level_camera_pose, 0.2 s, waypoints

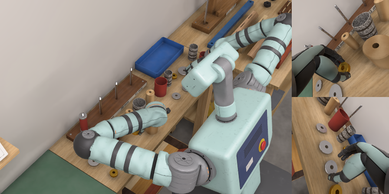R 266 1315 1389, 0 100 0, -100 0 8, 50, tips 12 8 104, 18 70 105, 3 71 105. L -5 1283 1039, 0 100 0, 81 0 -59, 25, tips 13 -19 104, 18 -58 105, 3 -57 105. Base. Camera 1350, 2 72 69, 100 -3 0
R567829597500600500400500508050t500500500i500500500m500500500 L499821510500600500581500441025t500500500i500500500m500500500 B500500500

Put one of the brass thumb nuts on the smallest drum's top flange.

L494815510500600500578500438011t501488497i499509498m500504499
